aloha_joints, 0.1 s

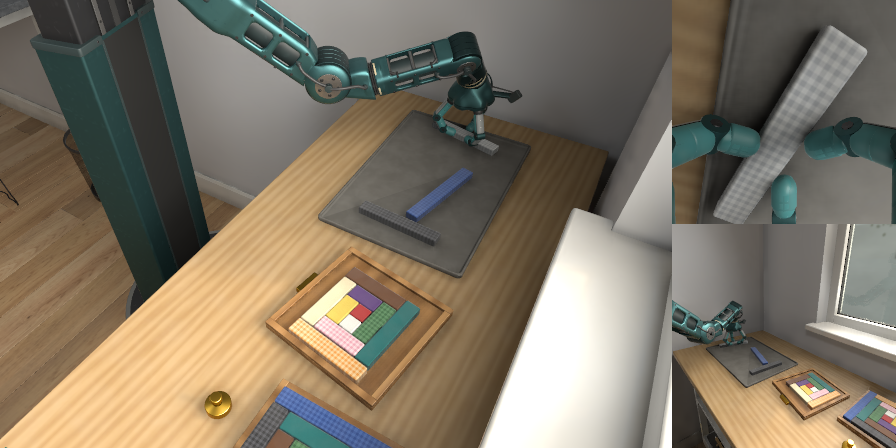R joints -21 43 63 27 -77 137, 597 250 774, 0 0 -100, -43 -90 0, 34, tips 0 -27 137, 21 12 135, -21 12 136. Torso joints 554. Base. Camera 635 -785 1473, -23 67 -70, 95 32 0
[-0.364, 0.757, 1.101, 0.476, -1.339, 2.390, 0.23, 0.000, -0.027, 0.137, 0.021, 0.012, 0.135, -0.021, 0.012, 0.136, 0.554, 0.000, 0.000, 0.000]

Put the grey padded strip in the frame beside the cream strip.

[-0.364, 0.760, 1.115, 0.474, -1.354, 2.398, 0.13, 0.000, -0.023, 0.135, 0.019, 0.011, 0.134, -0.019, 0.011, 0.134, 0.554, 0.000, 0.000, 0.000]
